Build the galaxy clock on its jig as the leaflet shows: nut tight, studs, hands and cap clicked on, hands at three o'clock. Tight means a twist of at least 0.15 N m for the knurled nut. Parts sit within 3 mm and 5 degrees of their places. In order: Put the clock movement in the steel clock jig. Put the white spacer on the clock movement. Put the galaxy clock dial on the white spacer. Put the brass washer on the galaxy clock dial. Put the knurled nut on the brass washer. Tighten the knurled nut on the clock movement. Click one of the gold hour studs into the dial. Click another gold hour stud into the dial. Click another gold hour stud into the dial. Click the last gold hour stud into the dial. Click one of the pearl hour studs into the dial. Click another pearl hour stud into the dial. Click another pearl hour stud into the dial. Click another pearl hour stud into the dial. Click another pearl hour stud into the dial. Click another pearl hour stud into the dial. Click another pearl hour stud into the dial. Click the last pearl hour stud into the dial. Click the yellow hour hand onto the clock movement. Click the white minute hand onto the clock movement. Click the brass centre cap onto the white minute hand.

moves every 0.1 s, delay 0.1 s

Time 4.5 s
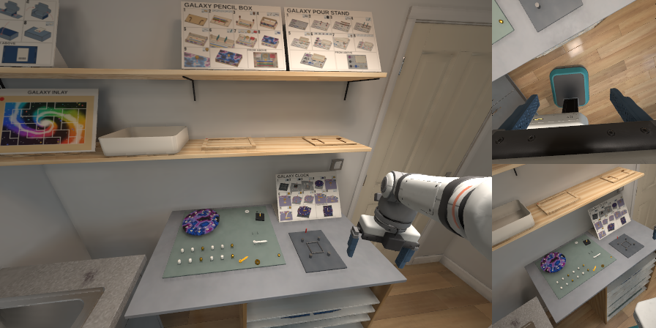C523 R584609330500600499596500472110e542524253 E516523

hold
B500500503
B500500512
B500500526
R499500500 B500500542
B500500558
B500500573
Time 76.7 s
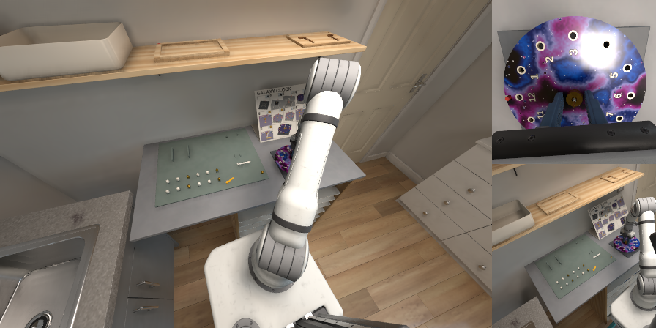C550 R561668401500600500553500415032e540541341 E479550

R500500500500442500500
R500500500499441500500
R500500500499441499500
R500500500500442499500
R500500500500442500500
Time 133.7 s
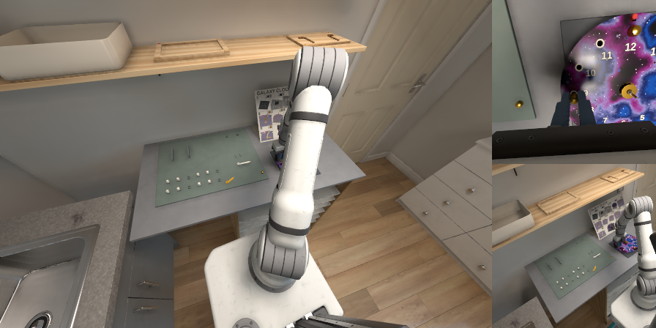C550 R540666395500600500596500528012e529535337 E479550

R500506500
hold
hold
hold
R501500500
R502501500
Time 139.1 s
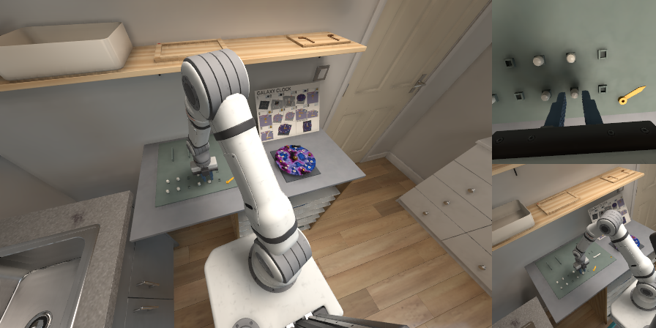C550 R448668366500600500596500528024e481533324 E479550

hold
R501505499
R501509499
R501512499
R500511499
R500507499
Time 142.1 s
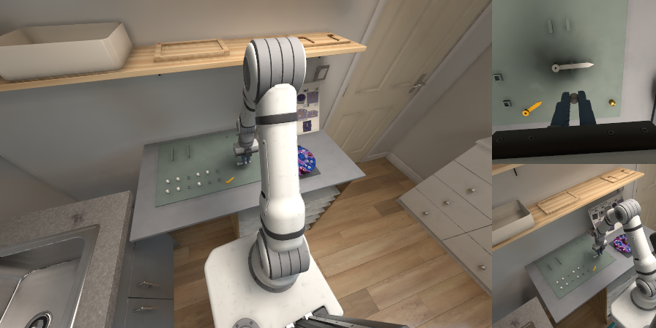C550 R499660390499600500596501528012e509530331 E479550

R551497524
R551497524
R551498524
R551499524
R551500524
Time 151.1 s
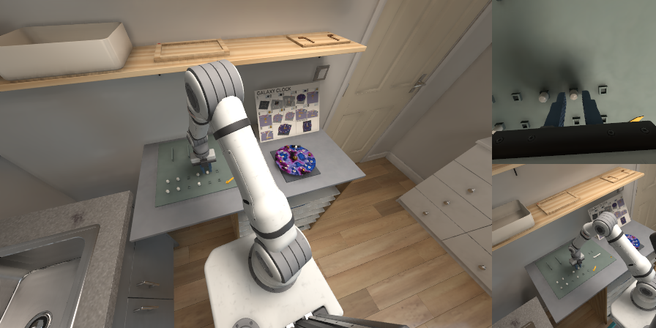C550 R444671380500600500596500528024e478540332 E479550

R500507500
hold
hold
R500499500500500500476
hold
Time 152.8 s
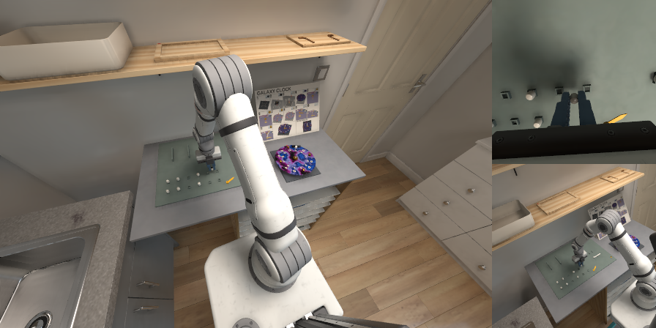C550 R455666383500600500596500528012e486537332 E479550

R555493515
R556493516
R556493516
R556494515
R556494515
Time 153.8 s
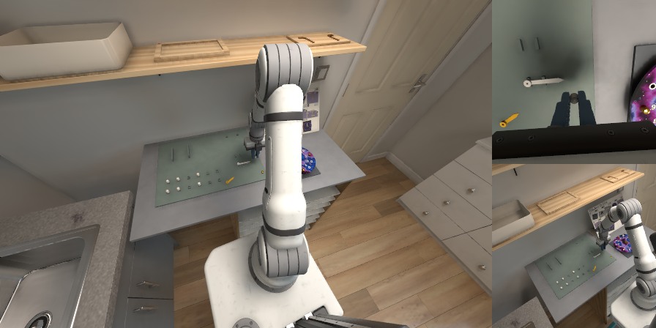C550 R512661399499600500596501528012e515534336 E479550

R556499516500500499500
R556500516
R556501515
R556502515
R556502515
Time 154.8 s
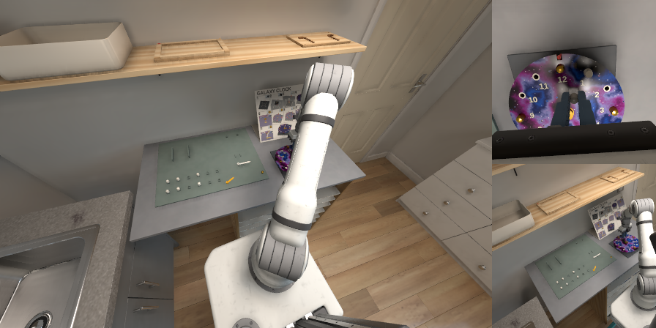C550 R567663415499600500596501528012e543547346 E479550

R530501508
R521501505
R511500503
R504500501
hold
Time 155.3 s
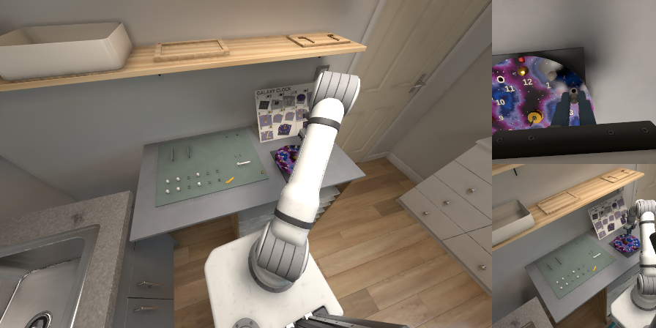C550 R577663417500600500596500528012e548550348 E479550

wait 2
R499503500
R499507501
R499508501
R500507501
R500506500
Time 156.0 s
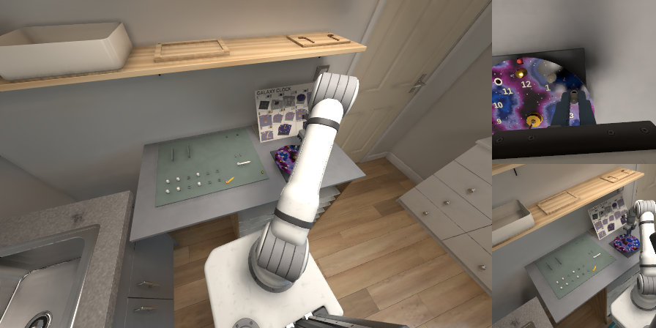C550 R576666418500600500596500528012e548552349 E479550

R500506499
R500504499
hold
R500500500
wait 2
R499500499
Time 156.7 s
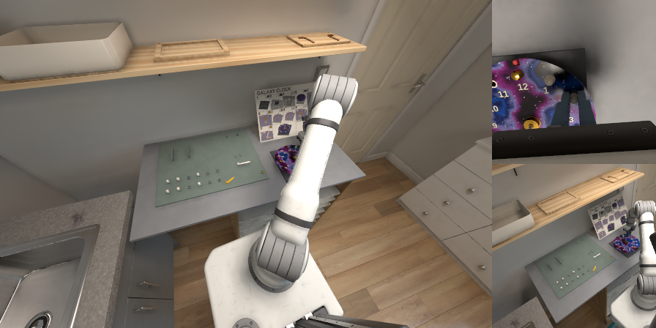C550 R576668418500600500596500528012e548553349 E479550

R499501498
R499503499
R499505499
R499507499
R499509499
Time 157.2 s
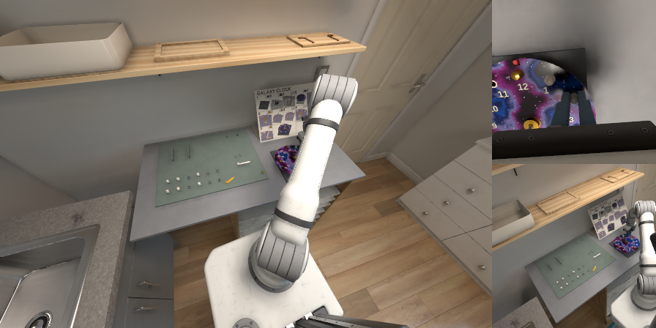C550 R576668418500600501596500528012e548552350 E479550

R499510499
hold
hold
R499506499
R499503499
R499500499
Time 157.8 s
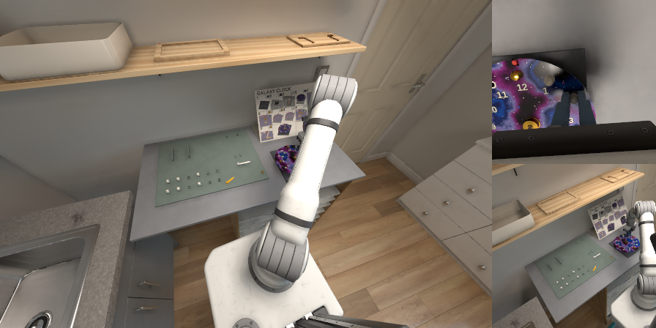C550 R576668418500600501596500528012e548553350 E479550

R500498500
R500497500
hold
hold
hold
R500501500
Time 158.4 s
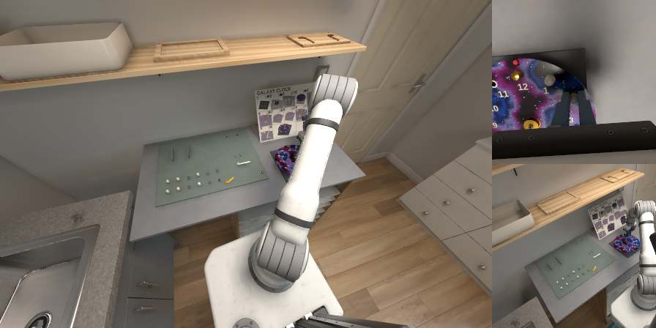C550 R576668417500600500596500528012e548552349 E479550

R500502500500500500512
hold
hold
hold
hold
hold
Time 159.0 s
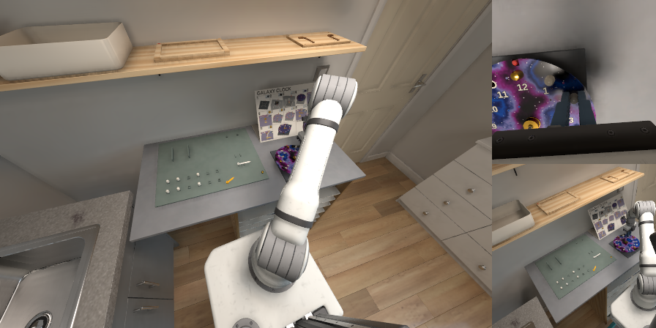C550 R576668418500600500596500528021e548553350 E479550

hold
hold
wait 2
R499491499
R497484498
R485482494
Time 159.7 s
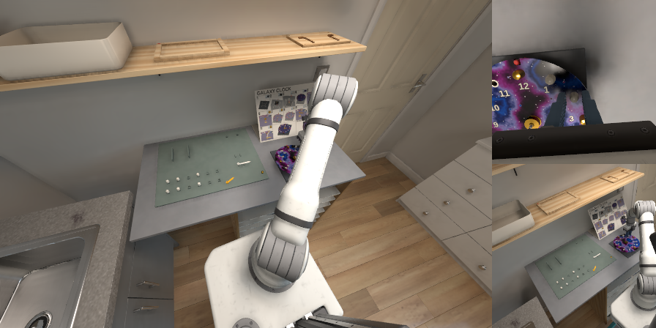C550 R575664417500600500596500528024e547551348 E479550

R471488489
R458492485
R450495481
R447497479
R445498479
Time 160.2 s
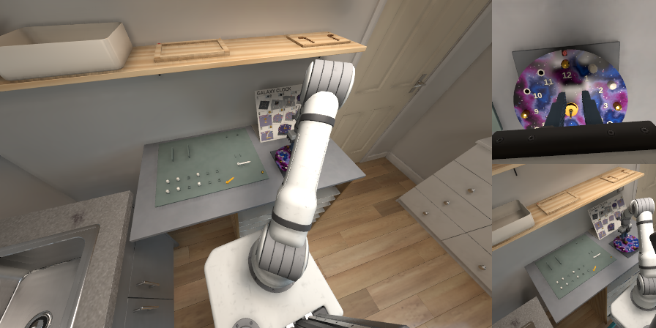C550 R555661409500600500596500528024e536541342 E479550

R445498479
R445497479
R446498478
R446499479
R445500479
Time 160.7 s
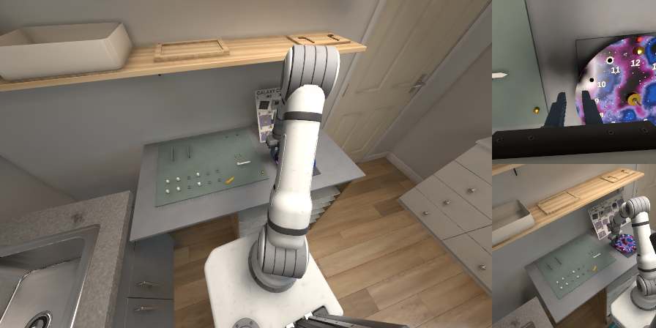C550 R527660398501600500596499528024e522533335 E479550

R445500479
R445501478
R446501479
R446502479
R445503479
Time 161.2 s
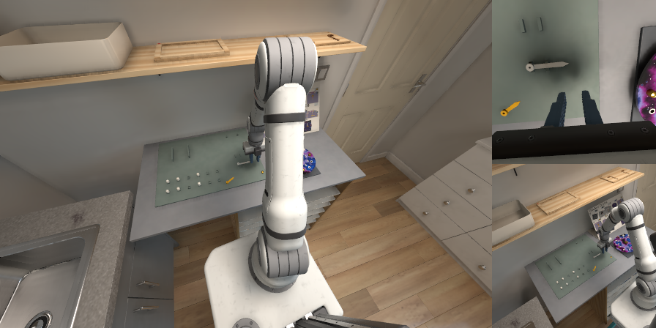C550 R500661387501600500596499528024e509530330 E479550

R445504479
R445505479
R445506479
R445506479
R445506479
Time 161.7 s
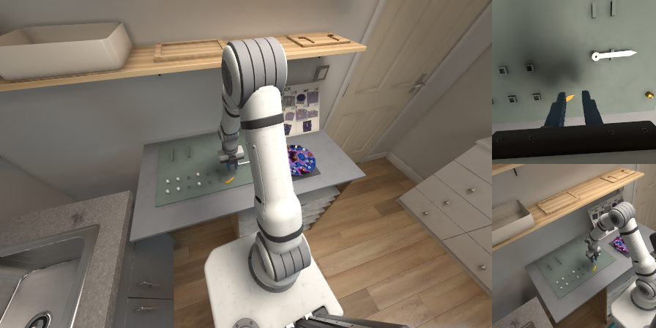C550 R472663376501600500596499528024e495530326 E479550

R446506479499500502500
R446507479
R448507480
R453506482
R460505485
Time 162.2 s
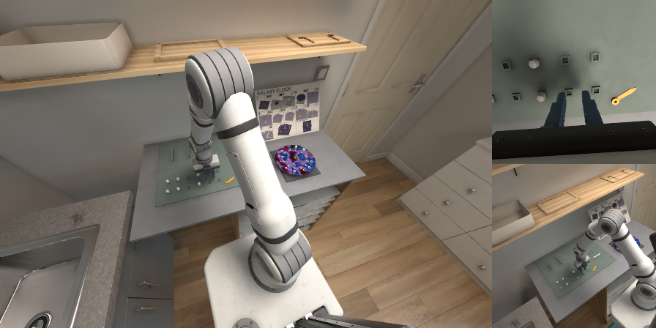C550 R446667366500600500596500528024e481533323 E479550

R470503489
R479502492
R489501496
hold
hold
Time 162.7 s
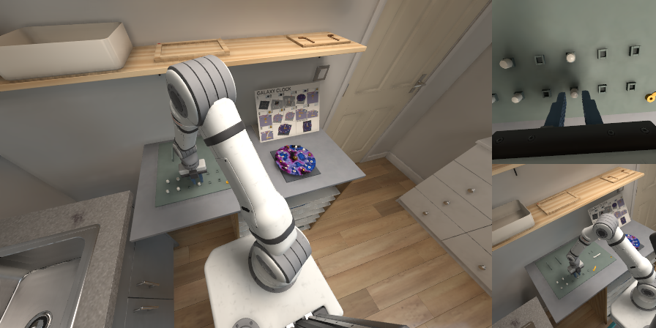C550 R437668362500600500596500528024e475535322 E479550

hold
hold
R501505499
R501509498
R501512499
R500511500
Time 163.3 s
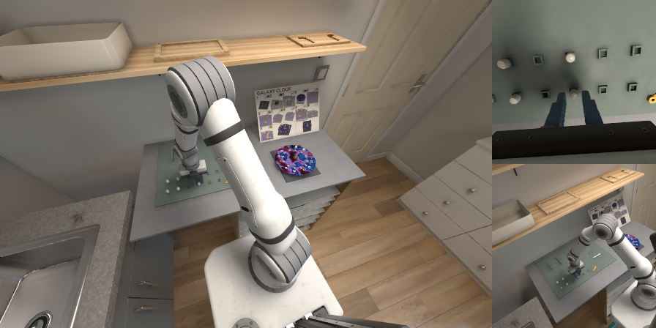C550 R437670362500600500596500528024e474536323 E479550

R500507500
hold
hold
R500500500500500500476
R500500500
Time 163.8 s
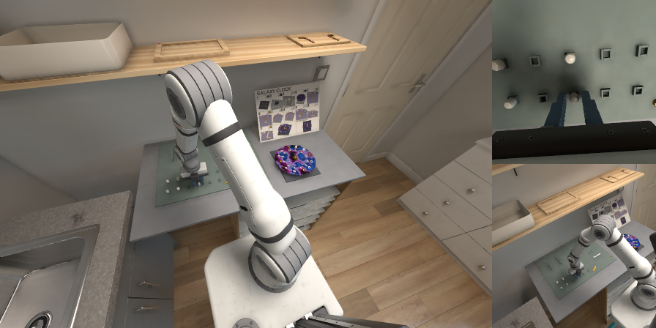C550 R437673362500600500596500528021e473537324 E479550

hold
hold
hold
hold
R501492500
R505484501
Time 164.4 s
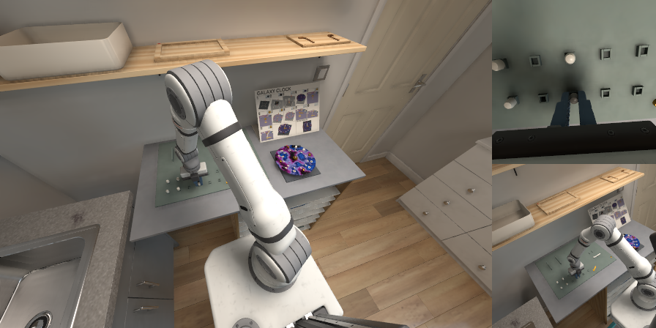C550 R437673362500600500596500528012e474537323 E479550

R518483504
R532489507
R545493511
R552493513
R556493513501500499500
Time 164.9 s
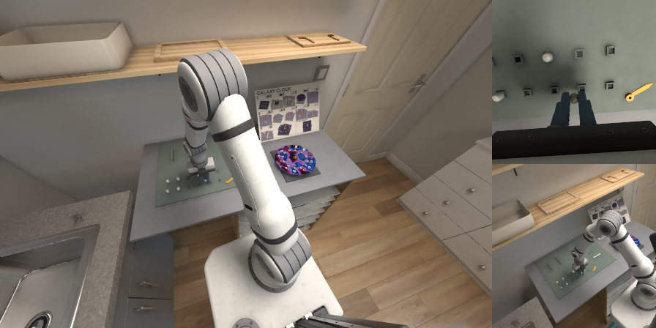C550 R454666366499600499596501528012e485531323 E479550

R557494513
R557494513
R557494513
R557494513
R557495513
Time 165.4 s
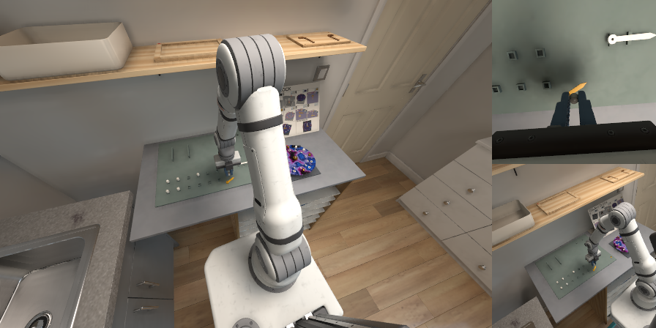C550 R479663372499600500596501528012e500527323 E479550

R557496513
R557497513
R557497513
R557497514
R558498514
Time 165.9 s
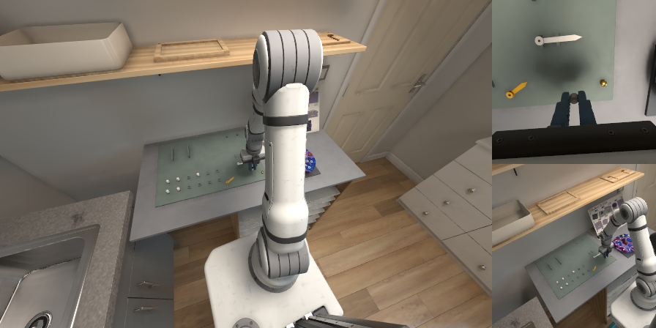C550 R508661378499600500596501528012e515527325 E479550

R558500514
R558501513
R557501513
R557501514
R557502514
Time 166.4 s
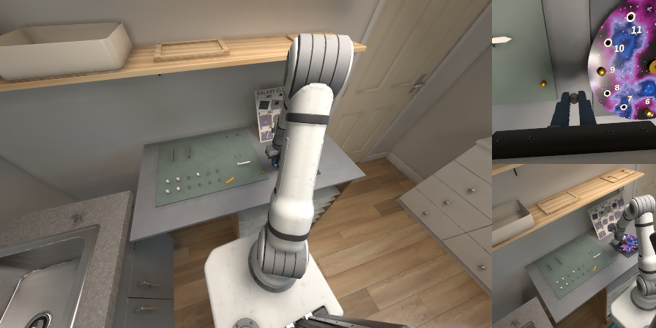C550 R539661386499600500596501528012e529530329 E479550

R557503513
R557503513500500498500
R557503513
R555503513500500499500
R548503511
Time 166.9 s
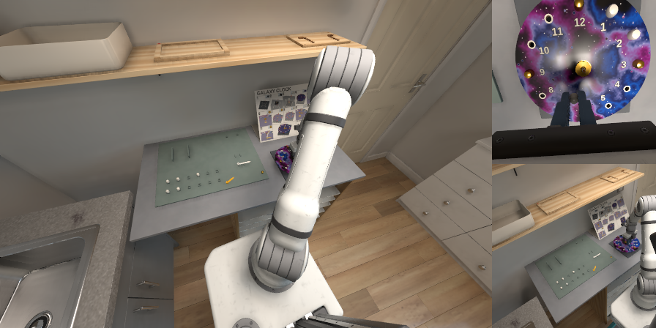C550 R568663393500600500596500529012e543536334 E479550

R541502509
R530501507
R521501505
R511500503
hold
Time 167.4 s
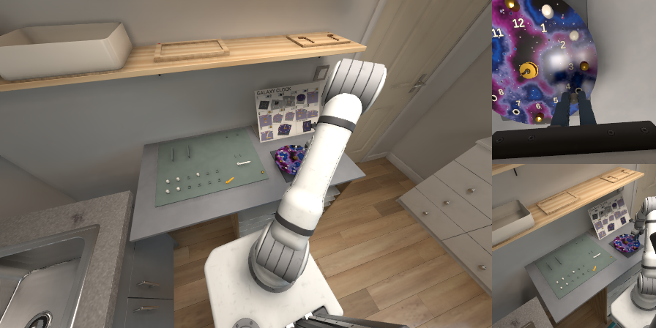C550 R582664396500600500596500529012e550541337 E479550

hold
hold
R500500500
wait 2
R500503500
R500506500
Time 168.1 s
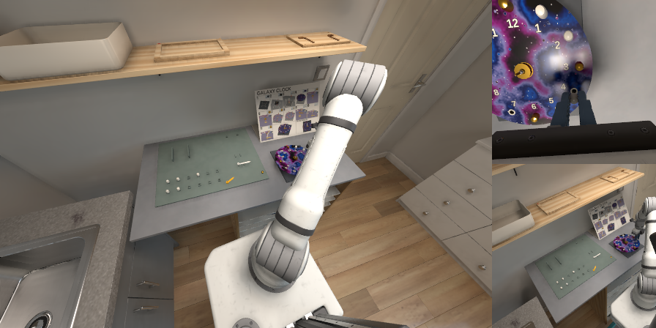C550 R582664396500600500596500528012e550541337 E479550

R500508501
R500507501
R500507500
R500506499
R500504499
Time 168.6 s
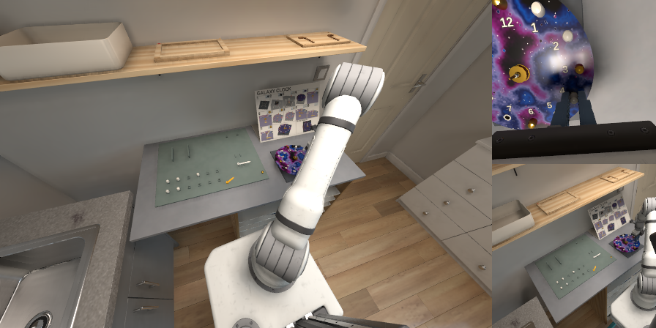C550 R582668396500600500596500528012e551543339 E479550

hold
R500500500
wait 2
R499500500
R498501501
R498503501
R499505500
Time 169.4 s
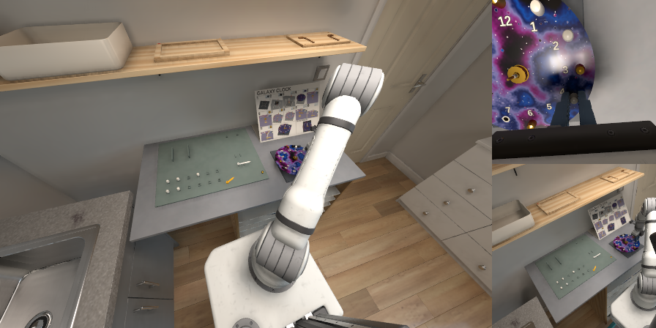C550 R582668397500600500596500528012e551543339 E479550

R499507500
R499509500
hold
R498509500
hold
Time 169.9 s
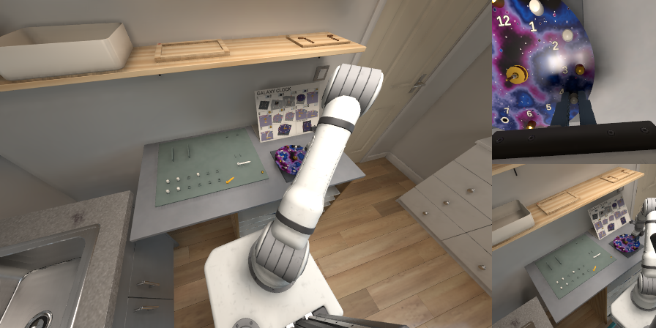C550 R582668397501600500596499528012e551544340 E479550

hold
R499506500
R499503500
R499500500
R500498500
R500497500
hold
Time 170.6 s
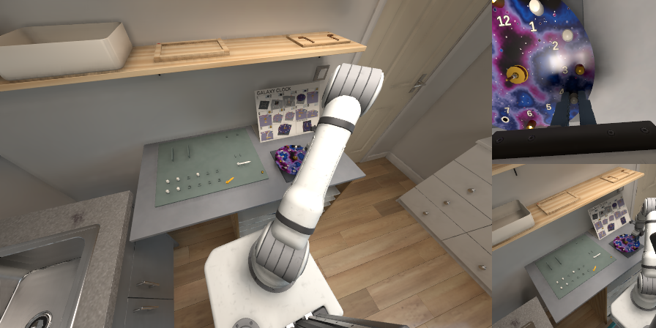C550 R582668396500600500596500528012e551543339 E479550

hold
hold
R500501500
R500502500500500500512
hold
hold
